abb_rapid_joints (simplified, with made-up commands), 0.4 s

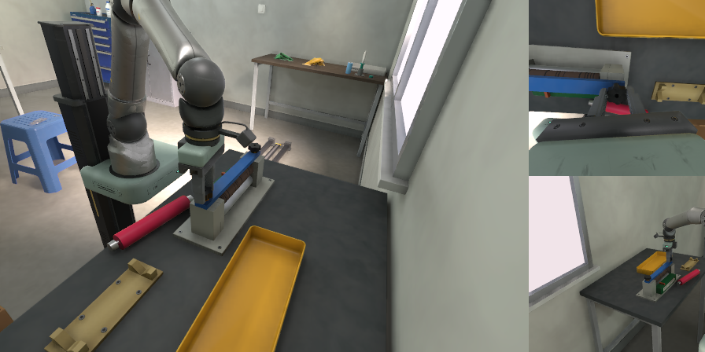R joints 14 18 -16 95 5 68 140, 479 -228 931, 0 0 -100, 15 -99 0, 35. Torso joints 353. Camera 738 -616 1270, -27 80 -53, 92 37 10
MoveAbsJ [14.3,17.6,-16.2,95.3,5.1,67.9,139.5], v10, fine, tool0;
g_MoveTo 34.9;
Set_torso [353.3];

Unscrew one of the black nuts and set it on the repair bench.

MoveAbsJ [21.0,17.0,-7.8,95.3,2.3,67.7,101.1], v100, fine, tool0;
g_MoveTo 0.3;
Set_torso [352.4];
